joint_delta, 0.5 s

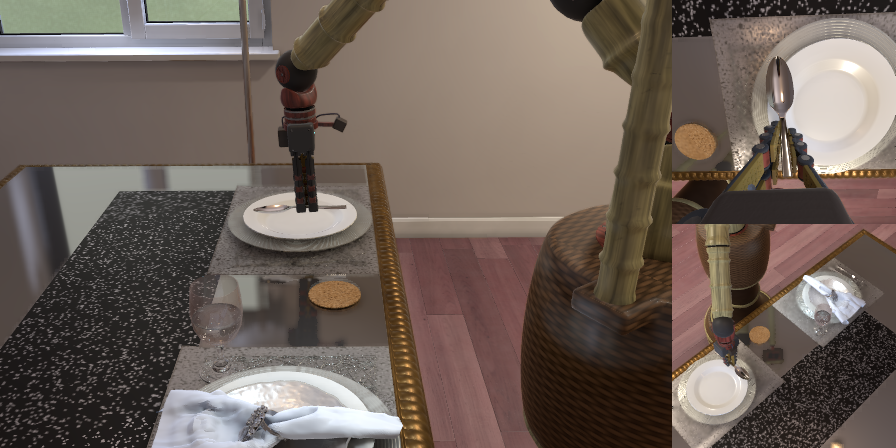R joints -17 45 22 65 -2 50 -41, 710 199 101, -4 -4 -100, 85 -52 -1, 12. Torso joints 252. Camera -440 857 667, 76 -49 -42, -54 -84 -1

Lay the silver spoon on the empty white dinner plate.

R545640441354494560457489
